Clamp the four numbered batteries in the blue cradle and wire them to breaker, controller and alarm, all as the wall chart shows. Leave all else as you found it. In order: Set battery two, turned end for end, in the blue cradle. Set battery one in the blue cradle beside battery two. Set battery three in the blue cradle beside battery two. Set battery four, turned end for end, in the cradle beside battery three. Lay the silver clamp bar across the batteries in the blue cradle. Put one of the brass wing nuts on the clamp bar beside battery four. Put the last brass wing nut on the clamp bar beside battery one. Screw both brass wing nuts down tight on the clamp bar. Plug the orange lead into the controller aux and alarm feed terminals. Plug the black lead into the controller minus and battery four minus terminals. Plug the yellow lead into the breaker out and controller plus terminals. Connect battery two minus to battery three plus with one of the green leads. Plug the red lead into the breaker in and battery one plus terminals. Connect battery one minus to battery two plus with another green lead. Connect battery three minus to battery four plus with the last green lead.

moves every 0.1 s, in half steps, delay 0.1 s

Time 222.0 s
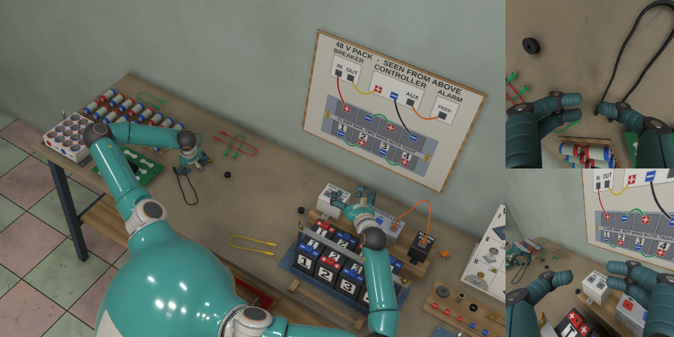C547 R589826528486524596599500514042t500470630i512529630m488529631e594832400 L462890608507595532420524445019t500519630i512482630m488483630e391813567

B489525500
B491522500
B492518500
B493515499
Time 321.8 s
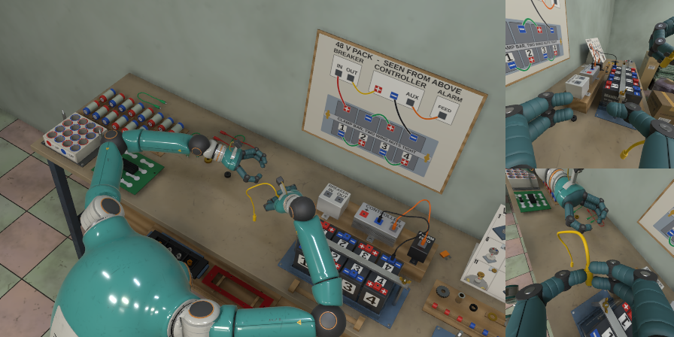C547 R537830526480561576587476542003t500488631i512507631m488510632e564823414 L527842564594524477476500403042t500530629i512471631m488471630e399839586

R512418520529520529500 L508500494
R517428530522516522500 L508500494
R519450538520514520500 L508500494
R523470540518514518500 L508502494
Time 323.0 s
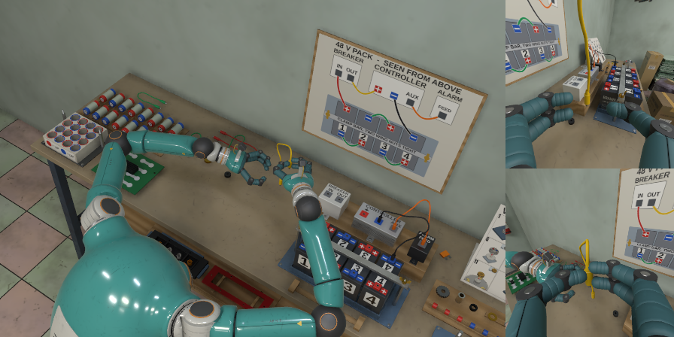C547 R545807539487523596599501513003t500488631i512507631m488510632e564825416 L531843561594524477477500403042t500530629i512471631m488471630e402840586

hold
hold
hold
hold
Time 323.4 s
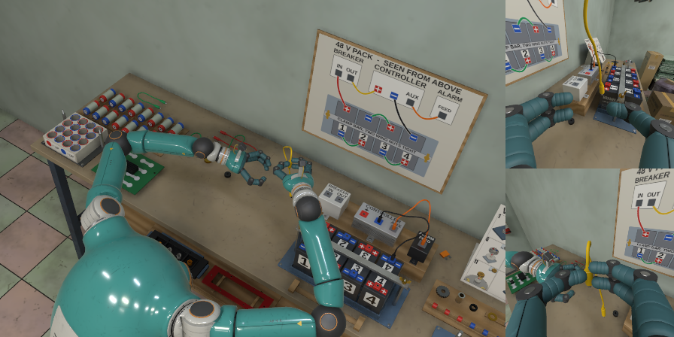C547 R545807539487523596599501513003t500488631i512507631m488510632e564825416 L531843561594524477476500403042t500530629i512471631m488471630e402840586

hold
hold
hold
hold
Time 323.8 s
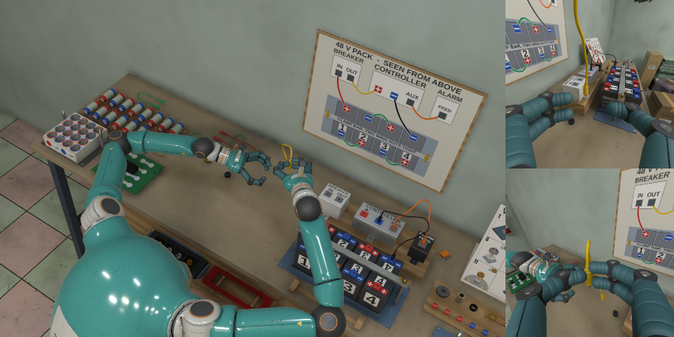C547 R545807539487523596599501513003t500488631i512507631m488510632e564825416 L531843561594524477476500403042t500530629i512471631m488471630e402840586

hold
hold
hold
hold
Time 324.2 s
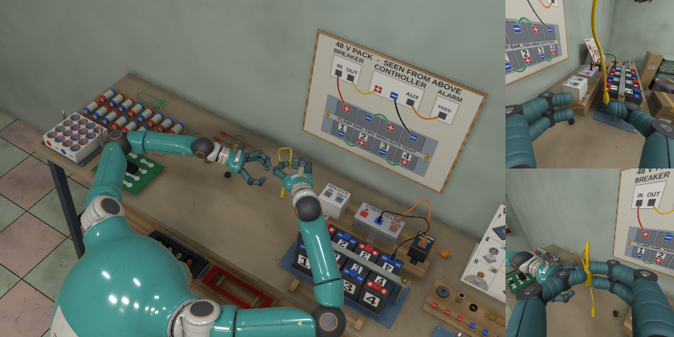C547 R545807539487523596599501513003t500488631i512507631m488510632e564825416 L531843561594524477476500403042t500530629i512471631m488471630e402840586

hold
hold
hold
hold
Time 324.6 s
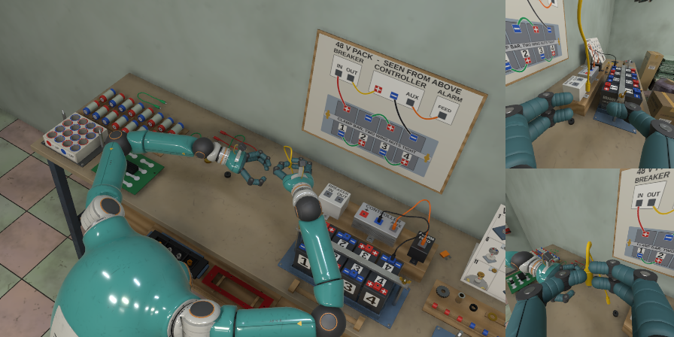C547 R545807539487523596599501513003t500488631i512507631m488510632e564825416 L531843561594524477476500403042t500530629i512471631m488471630e402840586

hold
hold
hold
hold
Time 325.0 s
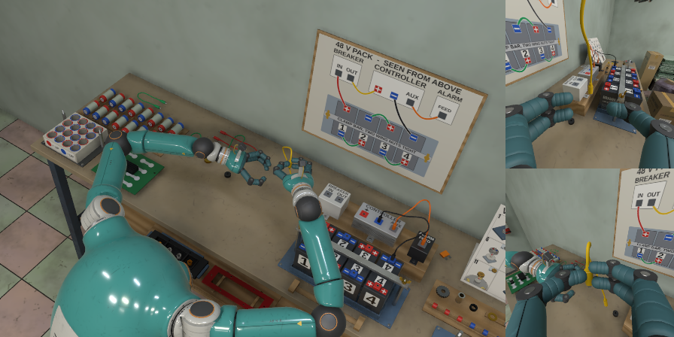C547 R545807539487523596599501513003t500488631i512507631m488510632e564825416 L531843561594524477476500403042t500530629i512471631m488471630e402840586

hold
hold
hold
hold
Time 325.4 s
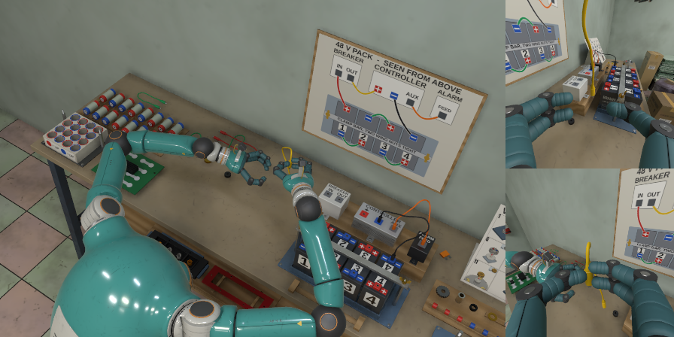C547 R545807539487523596599501513003t500488631i512507631m488510632e564825416 L531843561594524477476500403042t500530629i512471631m488471630e402840586

hold
hold
hold
hold
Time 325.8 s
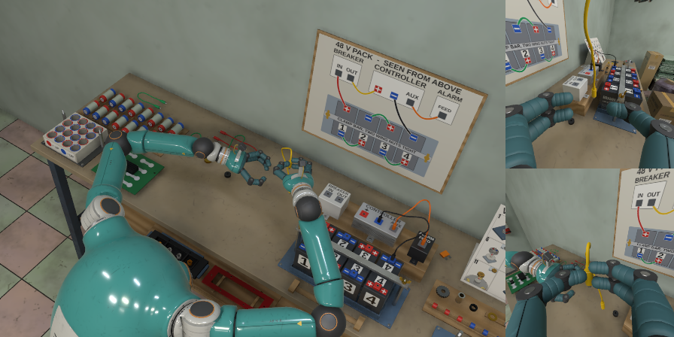C547 R545807539487523596599501513003t500488631i512507631m488510632e564825416 L531843561594524477476500403042t500530629i512471631m488471630e402840586

hold
hold
hold
hold
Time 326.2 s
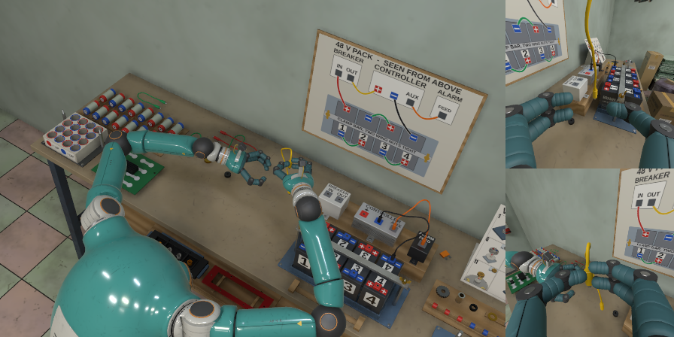C547 R545807539487523596599501513003t500488631i512507631m488510632e564825416 L531843561594524477476500403042t500530629i512471631m488471630e402840586

hold
hold
hold
hold
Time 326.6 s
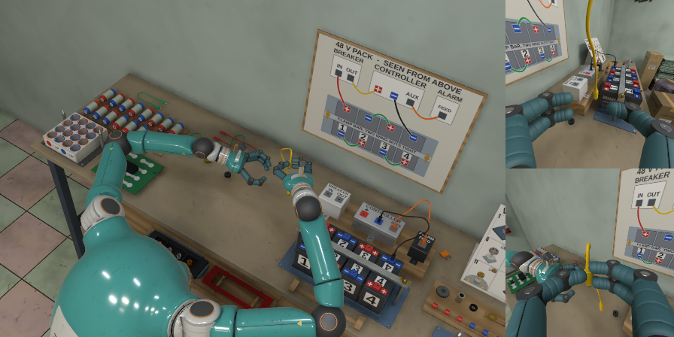C547 R545807539487523596599501513003t500488631i512507631m488510632e564825416 L531843561594524477476500403042t500530629i512471631m488471630e402840586

hold
hold
hold
hold
L514526488500496496500
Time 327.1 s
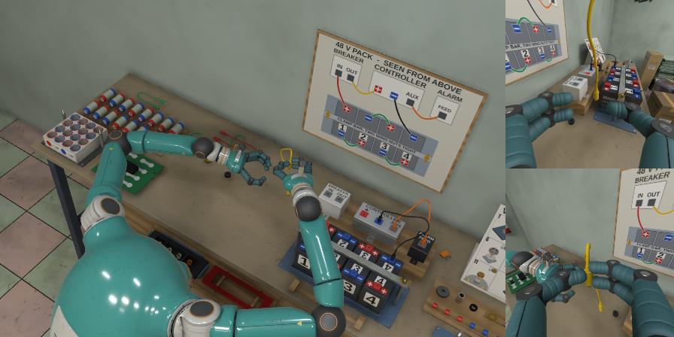C547 R545807539487523596599501513003t500488631i512507631m488510632e564825416 L531843561594524477476500403042t500530629i512471631m488471630e402840586

L528552473498492490500
L533564465498492488500
L531556469498492488500
L518534484
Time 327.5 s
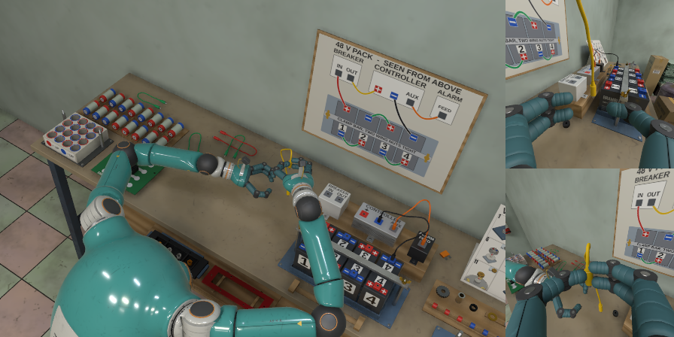C547 R545807539487523596599501513003t500488631i512507631m488510632e564825416 L537853555597518482481500402042t500530629i512471631m488471630e407851585

L504512496500496498500
hold
L500502500500500500500
hold
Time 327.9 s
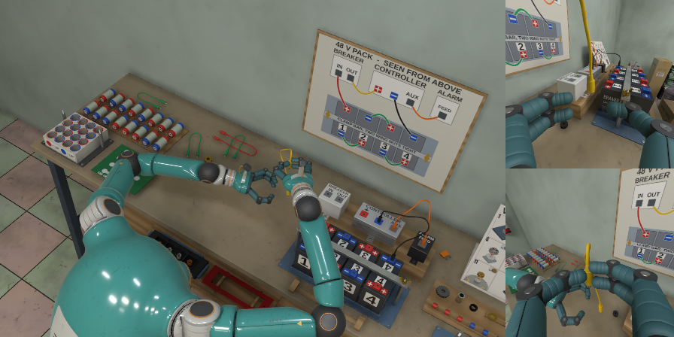C547 R545807539487523596599501513003t500488631i512507631m488510632e564825416 L538856554597516484484500401042t500530629i512471631m488471630e410861582

hold
hold
L516494498494500498500t500493500i500505500m500505500
L530488493490500496500
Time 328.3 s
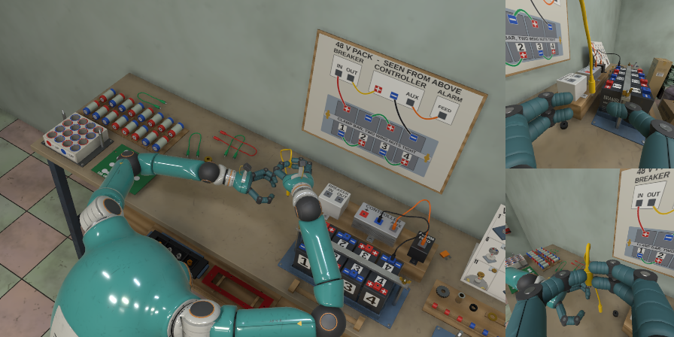C547 R545807539487523596599501513003t500488631i512507631m488510632e564825416 L538856554597515484484500401042t500530629i512471631m488471630e410861582

L536486493488500496500i500505500m500505500
L536488493488500496500i500505500m500505500
L538492491492500496500i500505500m500505500
L536496493496500498500t500499500i500505500m500505500
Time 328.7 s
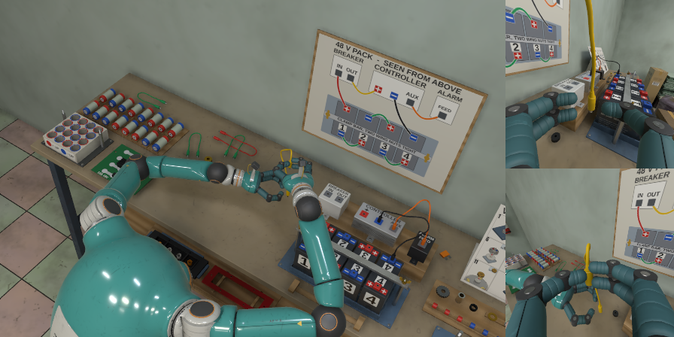C547 R545807539487523596599501513003t500488631i512507631m488510632e564825416 L546853553598511482483491402029t500524629i512477631m488477630e417863581

L522498496t500498500i500505500m500505500
Lt500497500i500505500m500505500
Lt500496500i500505500m500505500
Lt500496500i500505500m500505500
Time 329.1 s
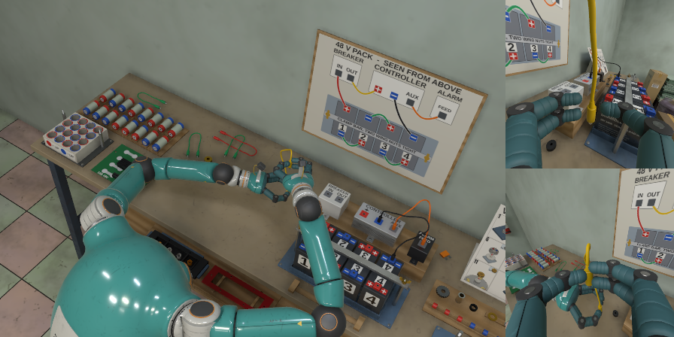C547 R545807539487523596599501513003t500488631i512507631m488510632e564825416 L550853552598510482483490402021t500521630i512483631m488483630e422864579

Lt500496500i500505500m500505500
L500500500t500496500i500505500m500505500
Lt500496500i500505500m500505500
Lt500496500i500505500m500505500
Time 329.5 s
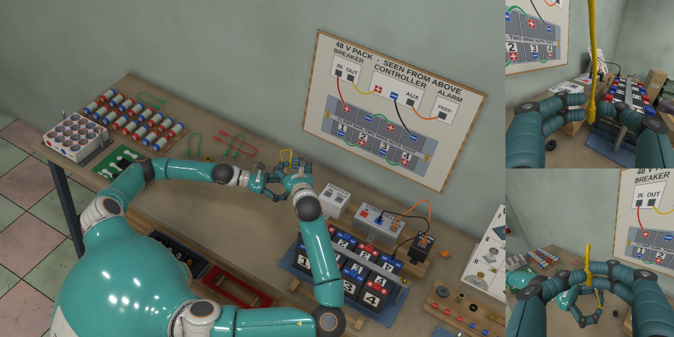C547 R545807539487523596599501513003t500488631i512507631m488510632e564825416 L550853552598510482483490402011t500517630i512488631m488488630e422864579

Lt500495500i500505500m500505500
Lt500501500i500505500m500499500
Lt500495497i500504498m500504498
Lt500485490i500512493m500513493
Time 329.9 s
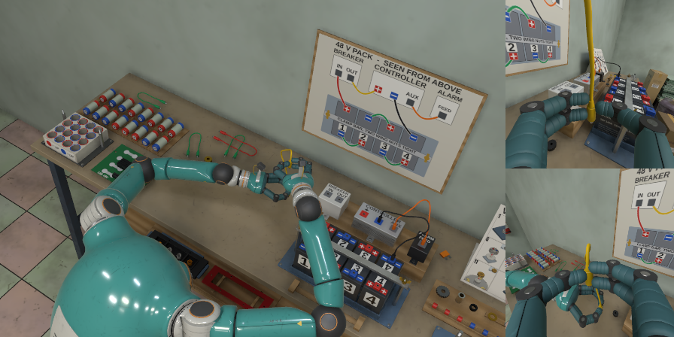C547 R545807539487523596599501513003t500488631i512507631m488510632e564825416 L550853552598510482483490402007t500516631i512492632m488490631e422864579

Lt500477483i500517487m500519488
Lt500476481i500519486m500520486
Lt500477482
hold
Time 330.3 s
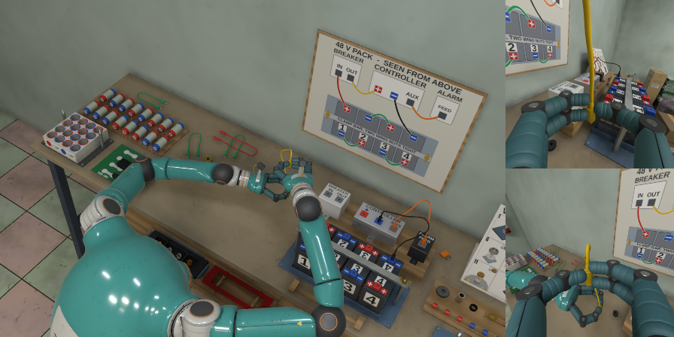C547 R545807539487523596599501513003t500488631i512507631m488510632e564825416 L550853552598510482483490402003t500513629i512493630m488492630e422864579

Lm500520487
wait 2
R510544508502506500500 L486484516506498502500
R518588516504510500500 L471468531514496502500
R520606518504510500500 L463462535518494502500
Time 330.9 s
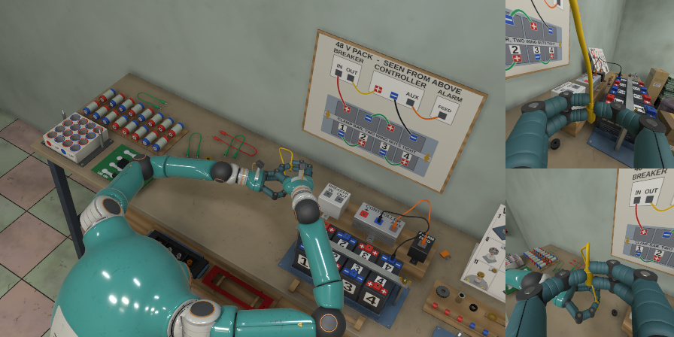C547 R546814540490522597599501510003t500488631i512507631m488510632e564827416 L548850554598512484484494401003t500512628i512493630m488492630e421862580

R518606518502510500500 L463462529518494504500e462448519
R518606518502512502500 L460460523516496504500e460446517
R516598518502512502500 L460462517516496502500
R512560512 L474478508510498502500
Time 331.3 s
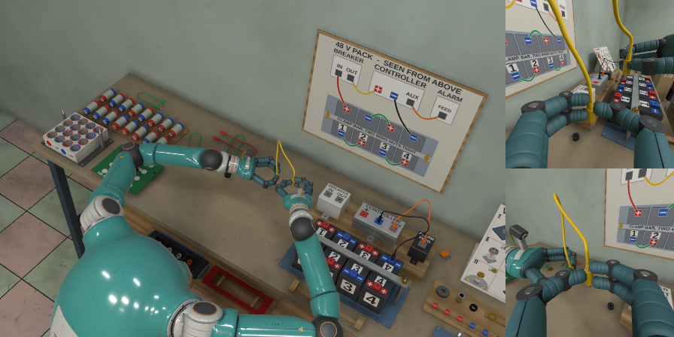C547 R550837544497520598600501503003t500488631i512507631m488510632e564839415 L539842560598515489488506401003t500512628i512493630m488492630e412852584

R506518504
hold
hold
hold
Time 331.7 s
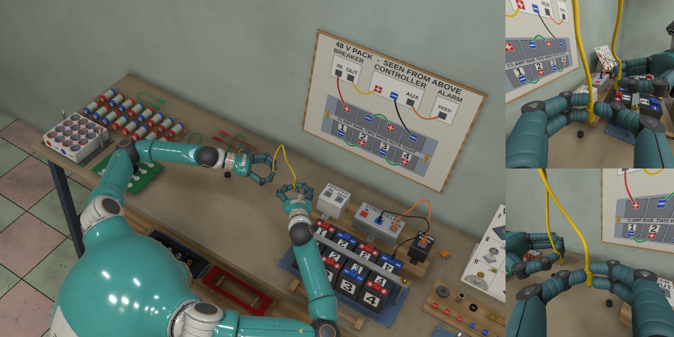C547 R551841545499519598600501501003t500488631i512507631m488510632e564845416 L537840561598516490489509401003t500512628i512493630m488492630e409849585

hold
B500500499
B502503490
B506508473
R500502502 B510513456
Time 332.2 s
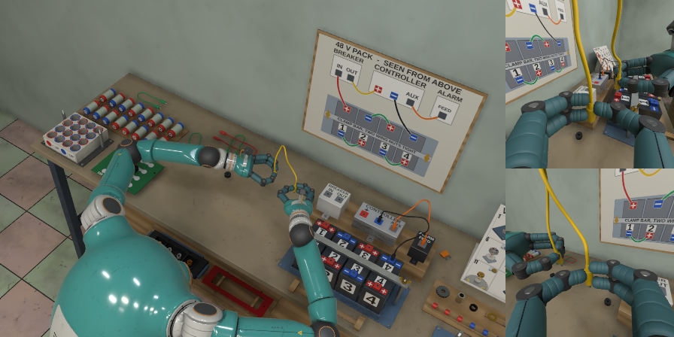C547 R553841543501519598600501499003t500488631i512507631m488510632e564845415 L539840559598516488486509401003t500512628i512493630m488492630e411849586

L500502506 B513516444
B514518439
L500500500 B513517442
B510514452
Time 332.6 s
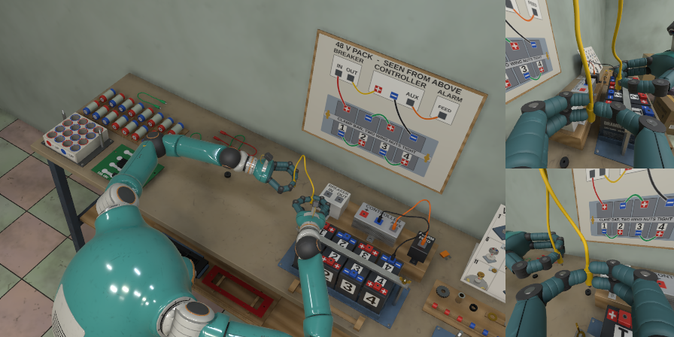C547 R567841530518520596598501482003t500488631i512507631m488510632e556845403 L556840549595516472470509405003t500512628i512493630m488492630e432849595

B507509467
B503504485
hold
hold
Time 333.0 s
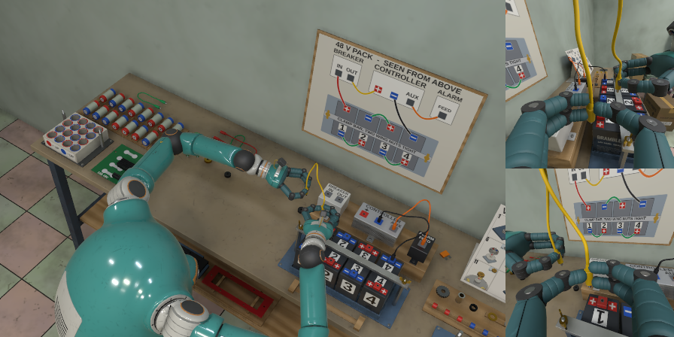C547 R573842523526520595596501474003t500488631i512507631m488510632e550845395 L564840542592516464462509408003t500512628i512493630m488492630e447849600

hold
hold
hold
hold
